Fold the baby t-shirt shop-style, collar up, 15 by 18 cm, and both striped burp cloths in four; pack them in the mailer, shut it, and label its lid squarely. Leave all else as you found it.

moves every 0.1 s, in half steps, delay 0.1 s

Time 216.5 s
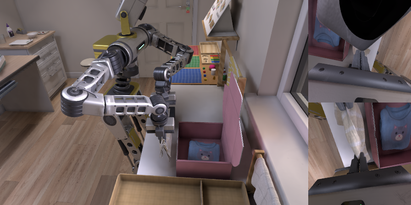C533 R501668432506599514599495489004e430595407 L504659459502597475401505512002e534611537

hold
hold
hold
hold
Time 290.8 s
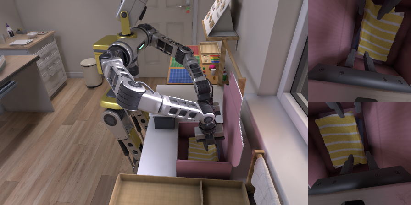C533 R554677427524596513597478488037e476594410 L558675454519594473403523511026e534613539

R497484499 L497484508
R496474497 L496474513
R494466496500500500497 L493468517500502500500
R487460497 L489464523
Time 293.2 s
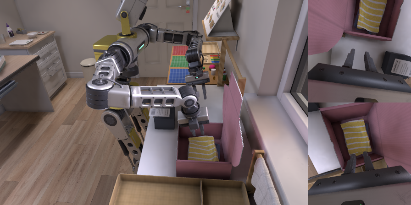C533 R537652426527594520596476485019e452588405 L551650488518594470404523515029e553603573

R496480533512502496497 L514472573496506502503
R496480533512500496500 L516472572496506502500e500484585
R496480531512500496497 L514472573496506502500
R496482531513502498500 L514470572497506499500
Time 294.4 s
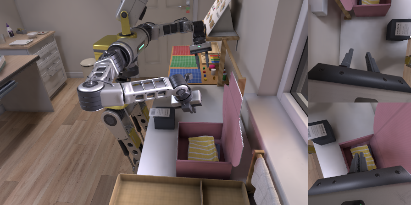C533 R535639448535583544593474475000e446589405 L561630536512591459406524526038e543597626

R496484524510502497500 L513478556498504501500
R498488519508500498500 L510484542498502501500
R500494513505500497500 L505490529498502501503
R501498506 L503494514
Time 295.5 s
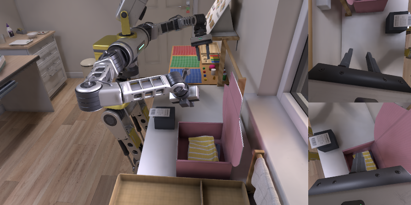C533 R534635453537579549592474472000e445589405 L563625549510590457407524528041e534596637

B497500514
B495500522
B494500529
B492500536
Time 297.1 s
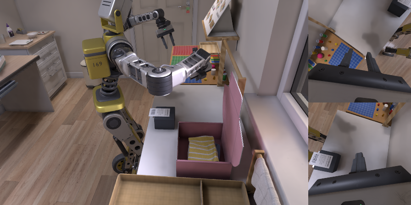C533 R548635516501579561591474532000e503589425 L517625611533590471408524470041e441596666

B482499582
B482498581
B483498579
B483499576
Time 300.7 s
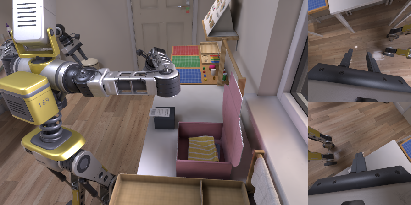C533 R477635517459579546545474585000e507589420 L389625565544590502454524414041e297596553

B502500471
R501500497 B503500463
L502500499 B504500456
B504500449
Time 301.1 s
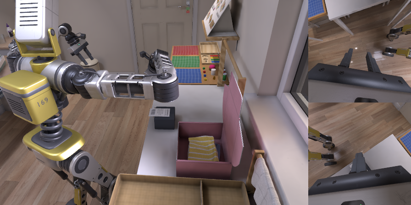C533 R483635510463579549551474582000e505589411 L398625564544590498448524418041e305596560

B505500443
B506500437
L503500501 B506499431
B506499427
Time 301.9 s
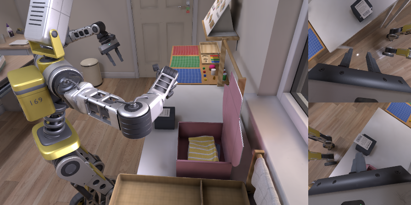C533 R500635468485579560580474554000e481589369 L445625552539590481420524446041e358596585

B507499420
B507500421
B507500423
B507500427
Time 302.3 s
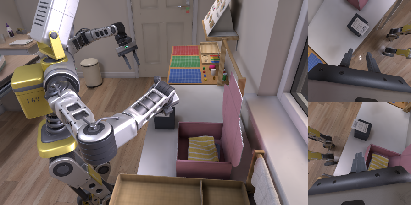C533 R502635441500579561591474533000e459589349 L469625535534590472409524467041e393596589

B507499431
B506499435
B505500441
B504500447
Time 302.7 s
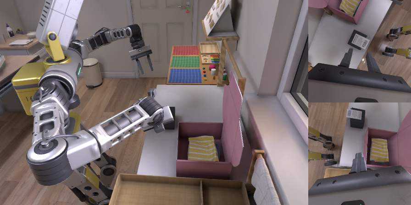C533 R498635414515579560596474511000e431589335 L488625514526590465403524490041e429596583

B504500454
R501500502 L498500501 B504500462
B503500470
B502500478
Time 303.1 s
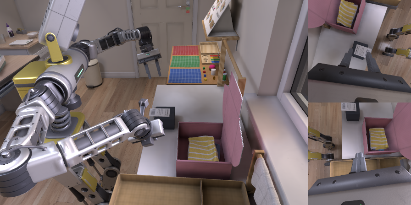C533 R493635402522579557596474499000e420589332 L495625502522590462403524502041e443596579

B501500486
R501500502 L499500503
B501500499
B502500500
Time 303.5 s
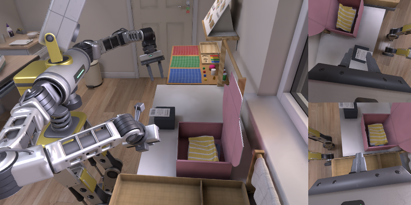C533 R491635397525579556596474494000e415589330 L498625497520590461403524506041e449596577

B503500500
B504500500
B506500500
B507500500
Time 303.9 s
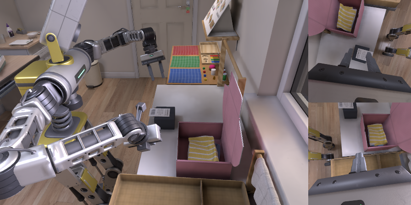C533 R492635397525579556596474494000e416589330 L499625497520590461403524506041e450596577

B508500500
B508500500
B509500500
B510500500
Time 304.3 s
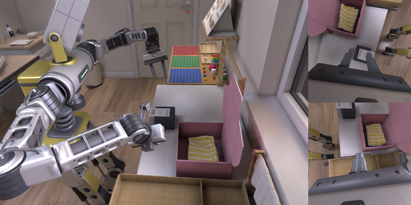C533 R496635397525579556596474494000e420589330 L502625497520590461403524506041e453596577

B510500500
B510500500
B510500500
B510500500
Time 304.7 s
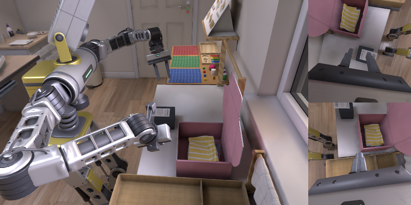C533 R500635397525579556596474494000e424589330 L507625497520590461403524506041e458596576

B510500500
B510500500
B509500500
B508500500
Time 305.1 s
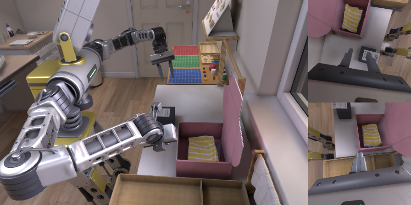C533 R504635397525579556596474494000e428589330 L511625497520590461403524506041e462596576

B507500500
B506500500
B505500500
B504500500
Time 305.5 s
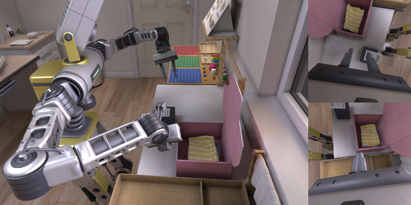C533 R508635397525579556596474494000e432589329 L514625496520590461403524506041e465596576

hold
hold
hold
hold
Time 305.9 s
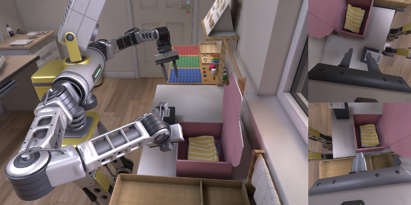C533 R509635396525579556596474494000e433589329 L515625496520590461403524506041e466596576

hold
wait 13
R510494497 L511498499
R523486493497502499500 L521494498
R538476487495504498500 L534492496500502500500
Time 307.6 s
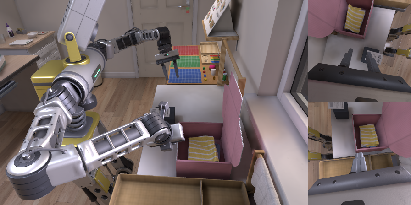C533 R510634396525579556596474494000e433589329 L517625496520590461403524506041e467596575

R548470485492504497500 L545490495
R560468481491506496500 L557490494501502502500
R568468479491506496500 L565490492501504502503
R572470479491506496500 L568492493
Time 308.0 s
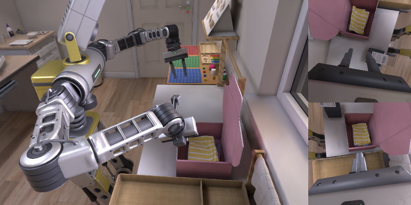C533 R524627392529582549595471492000e443585332 L529622495518590461403523509044e475596569

R572474479491506496500 L568494493500502500500
R573478481489506496500e549474527 L570496492500502500500
R574484483489506496500 L572496491500502500500
R574490483492506497500 L572498491502502499500
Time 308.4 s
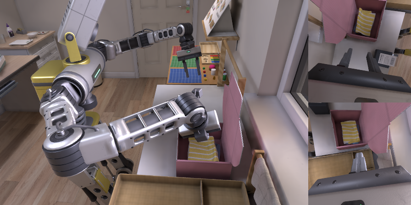C533 R540622388533585542594468490000e455580338 L545621493516590460403522511044e484595559

R572496484494506496500 L572500491502502499503e536488451
R573500486 L573504490e536486446
R574502487 L573504490
R569506490 L569508490
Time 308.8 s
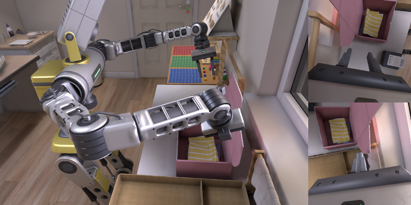C533 R554621385535585539593466489000e463579344 L559622491516591461403522512047e490593550

R560506490 L561508492
R545506491 L547506495
R530504494 L531504495
R516502496 L517502498
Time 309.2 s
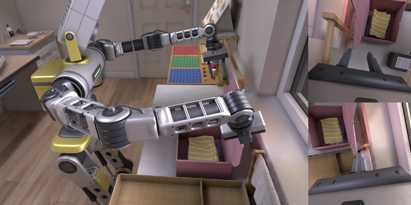C533 R566623383535585539593466489000e474580354 L571623489516591461403522512047e496591537

hold
hold
hold
hold
hold
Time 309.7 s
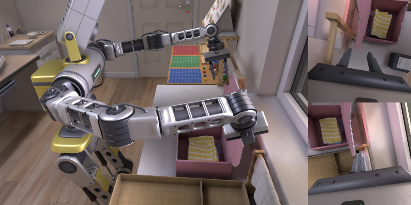C533 R567623383536585539593466489000e476581356 L572623489516591461403522512047e497590534

R501502502 L500504500
R502506504 L501506497498500501503
R505512506 L504510494
R507516505 L505514493
R508520507 L505518493
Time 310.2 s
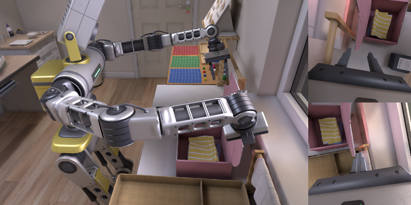C533 R568624383536585539593466489000e476582356 L572625489516590460403522511050e497591533

R507522510 L504518491
R510522511 L504520491
R510522511 L504520491
R510522511 L504520491
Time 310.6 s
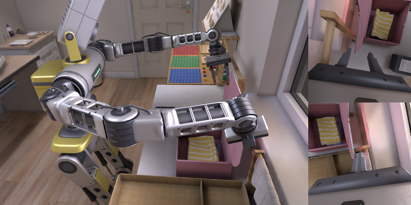C533 R570629385536585539593466489000e478584358 L573629487516590460403522512050e498593532

R509522509 L503518492
R509520509 L503516492
R506516508 L502514495
R505512506 L500512496
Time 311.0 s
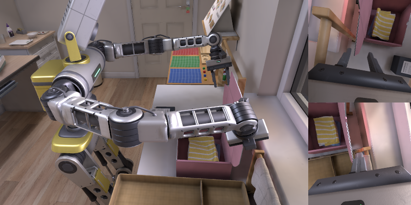C533 R572634388536585539593466489000e480587361 L574633485516590460403522512050e498595530

R504508503 L501508497
R501504502
hold
R500500500
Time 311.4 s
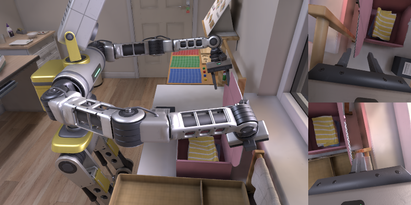C533 R573635388536585539593466489000e481587362 L575635484516590460403522512050e498595529

hold
L500500500
hold
L500500500500500500497
hold
L498500501500498504497
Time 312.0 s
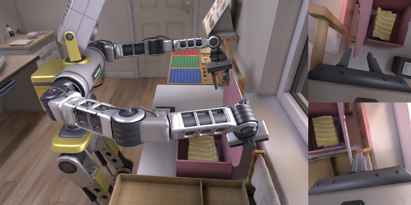C533 R573635388536585539593466489000e481587362 L574635484516590460403522512047e498595529

L497500499499496507500
L497500499499494507497
L497500499501494506500
L497500499500494509497
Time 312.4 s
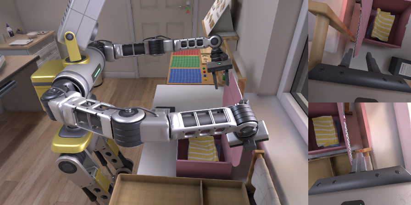C533 R573635388536585539593466489000e481587362 L574635484513591461402517508041e499595527

L497500499500494509500
L499500498500494509497
L500500500502494508500
L498500501501496506497
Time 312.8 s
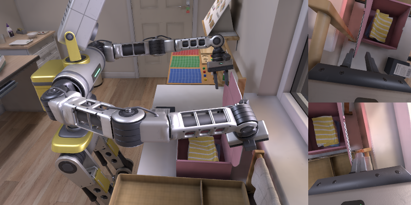C533 R573635388536585539593466489000e481587362 L574635484509592461401511504035e499593523

L498500501500496504500
L500500500499498503497
hold
L499500498500500500497
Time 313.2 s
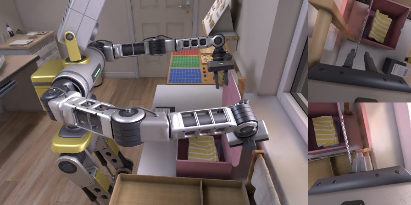C533 R573635388536585539593466489000e481587362 L573635484507592461400508501029e500592521

hold
L501502502500500500497
hold
L500500500500500500497
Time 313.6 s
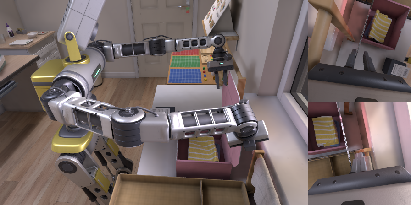C533 R573635388536585539593466489000e481587362 L573635484507592461400508501023e500592521

hold
L500500500500500500497
hold
L499500498500500500497
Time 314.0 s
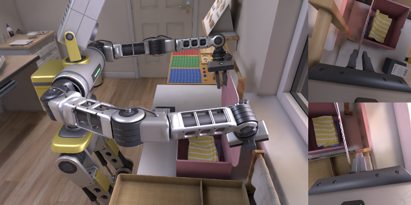C533 R573635388536585539593466489000e481587362 L573635484507592461400508501017e500592521

hold
L500500500500500500497
hold
L500500500500500500497
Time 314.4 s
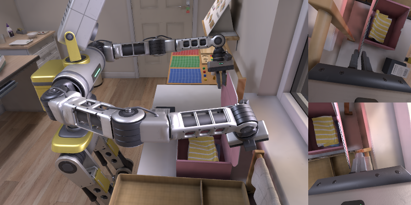C533 R573635388536585539593466489000e481587362 L573635484507592461400508501011e500592521

hold
L500500500500500500497
hold
hold
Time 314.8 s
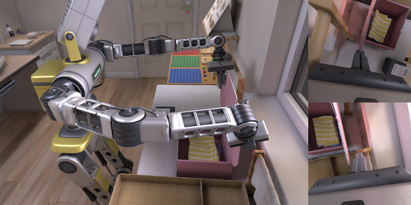C533 R573635388536585539593466489000e481587362 L573635484507592461400508502003e500592521

hold
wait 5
L500500500500496500500
R499500498 L498498501500494500500
R497500499 L498500501500492500500
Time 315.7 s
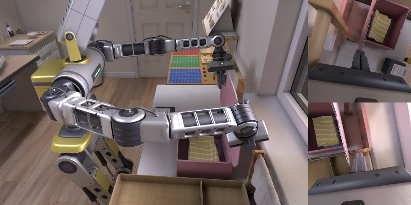C533 R573635388536585539593466489000e481587362 L573635484507592461400507500002e500593521

R496500500 L496500500501488502500
R495500498502500499500 L494500501500484504500
R493500499502498499500 L495500498500484504500
R491500500 L495498498501484502500
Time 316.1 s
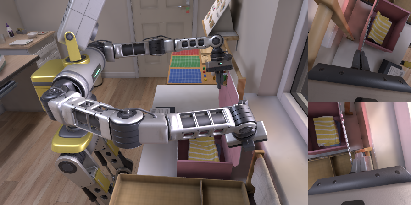C533 R571635388536585539593466489000e480587360 L572635484508592462401504490002e499594526

R491500500502500499500 L492498497501482502500
R491500500503500501500 L491500500500482504500e496500522
R490500498503498501500 L493500499500482504500e497496517
R488500499504498500500 L493500499501482502500
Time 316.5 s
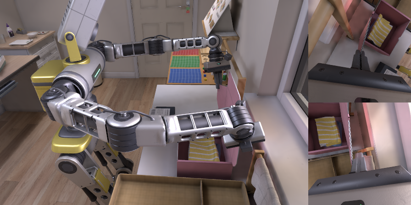C533 R569636388535584541593466489000e478588358 L570635484511592463403502478002e498595531

R487500502506498499500 L492498497501482502500
R484502504509496500500 L490498498501482502500
R483502502509496500500e487500484 L489500496501482502500
R481504503507498501500 L492500497501482502500
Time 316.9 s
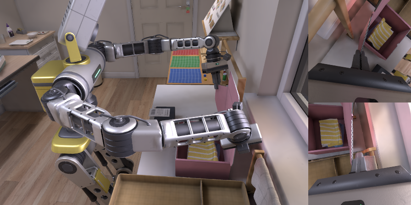C533 R567636388535582546593466489000e476589355 L568634483514592465406502467002e497595534

R481504503507498501500 L491500496501482502500
R484504504507498501500 L491500496501482502500
R486502503507498501500 L491500496501482502500
R487502504507496501500 L491500496501482502500
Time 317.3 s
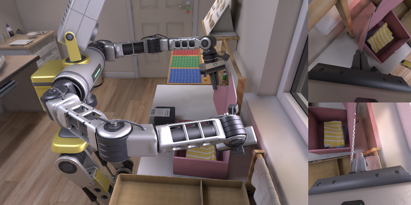C533 R563636389534579551594467488000e473589351 L566634482519592467411501454002e496596538

R485502505507496501500 L491500496501482502500
R487502506507498501500 L491500496501482502500
R488502508507498501500 L490500494501482502500
R488504508508498503500 L492500493501484502500
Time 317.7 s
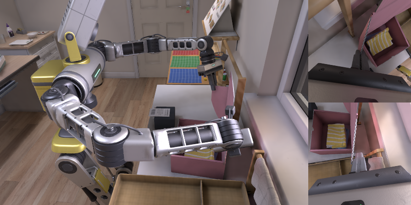C533 R560637390532576556594469489000e471591349 L564634481522593469418501443002e495596540

R488502508508498503500 L492500493501484502500
R491502509507498501500 L493500495501484502500
R493502508506498499500 L493498495501486502500
R494502505504498500500 L496498496501490502500
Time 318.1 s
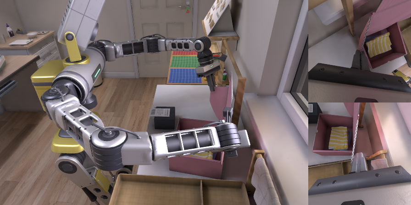C533 R558637392531573561595470488000e470592348 L562634479525593472425500434002e495596541

R496500504503498501500 L498498496501492502500
R497500504 L499500498
hold
hold
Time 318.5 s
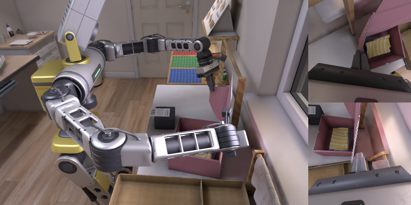C533 R557637393530573562595471489000e470593348 L562634479525593473427500431002e495596540

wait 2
R501496497
R502490495
R501482493
R500476491
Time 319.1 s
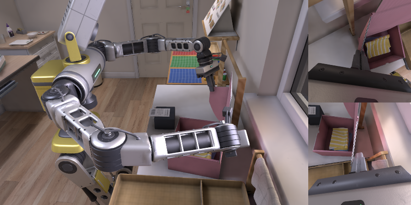C533 R557635392530573562595471489000e470592348 L562634479525593473427500432002e495596540

R501474488
R503476487500500500510
R501478488498504505507
R498480492496508509500
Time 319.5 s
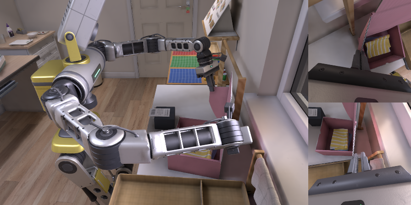C533 R558630389529573561595472488008e470589348 L562634479525593473427500432002e495596540

R497482490493510513500
R497484490489512514509
R495486489490512516500
R493484490490512516508
